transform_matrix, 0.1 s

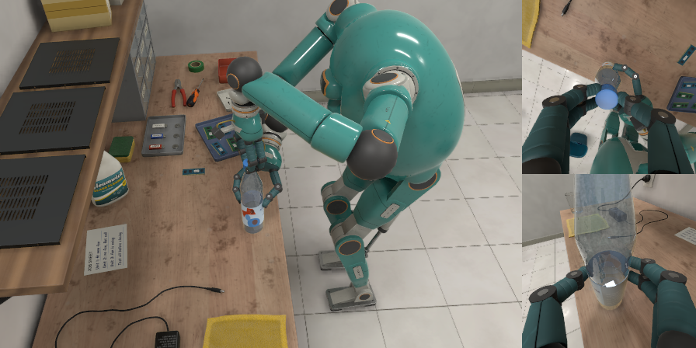R 415 329 98, 36 83 -43, 92 -39 1, 49, tips 0 -34 145, 12 33 147, -12 32 146. L 421 335 232, 0 0 -100, 39 -92 0, 21, tips 0 18 144, 12 -18 145, -12 -21 146. Camera 446 1161 965, -5 -73 -68, -100 8 -2
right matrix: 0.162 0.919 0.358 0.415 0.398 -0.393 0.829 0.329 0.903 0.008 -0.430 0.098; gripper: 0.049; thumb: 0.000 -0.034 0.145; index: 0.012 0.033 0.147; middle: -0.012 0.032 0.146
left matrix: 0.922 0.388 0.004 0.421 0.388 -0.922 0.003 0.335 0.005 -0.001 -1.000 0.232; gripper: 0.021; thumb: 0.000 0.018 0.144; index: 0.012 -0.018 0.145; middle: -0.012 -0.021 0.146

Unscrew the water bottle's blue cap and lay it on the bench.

right matrix: 0.166 0.919 0.359 0.415 0.397 -0.395 0.828 0.328 0.903 0.005 -0.430 0.098; gripper: 0.034; thumb: 0.000 -0.016 0.140; index: 0.012 0.018 0.143; middle: -0.012 0.016 0.143
left matrix: 0.791 0.612 0.001 0.421 0.612 -0.791 -0.001 0.336 0.001 0.001 -1.000 0.230; gripper: 0.006; thumb: 0.000 -0.011 0.129; index: 0.012 0.003 0.137; middle: -0.012 0.004 0.136
